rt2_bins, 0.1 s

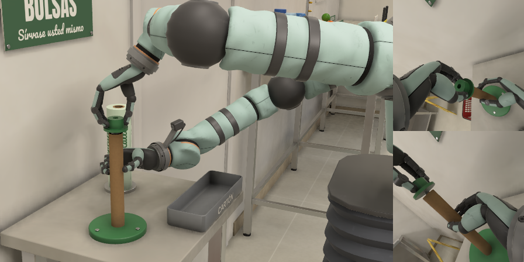R 591 190 136, -18 98 0, 98 18 0, 22, tips 13 20 104, 17 54 105, 3 55 105. L 589 193 237, 0 -1 -100, -81 -59 1, 24, tips 9 -20 104, 17 -57 105, 3 -57 105. Base. Camera 75 1046 519, 36 -89 -29, -92 -38 2

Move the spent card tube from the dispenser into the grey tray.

0 128 128 128 128 128 128 232 128 128 128 128 128 128 128 128 128 128 129 128 127 127 166 225 128 129 129 128 128 128 128 128 128 128 128 128
